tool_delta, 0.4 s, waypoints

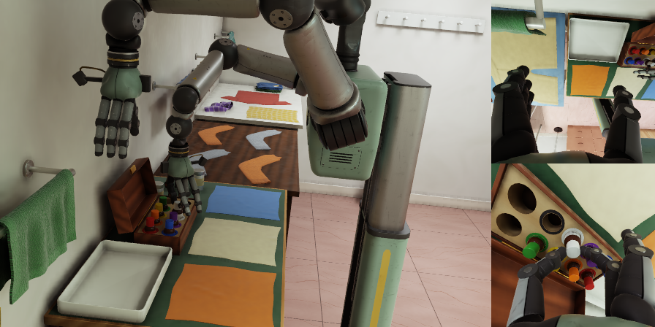R -156 628 1413, 2 100 -3, 65 -3 -76, 17, tips 0 -18 144, 23 79 145, 0 17 146, -23 89 140. L -223 310 989, 0 100 0, 9 0 100, 126, tips 0 76 145, 23 -74 147, 0 -74 147, -23 -74 147. Base. Camera 733, 3 33 94, 100 -8 0

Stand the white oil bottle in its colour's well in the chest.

R499499512500500500485t500511496i500500500m500483493r500500500 L500500500500500500500 B500500500
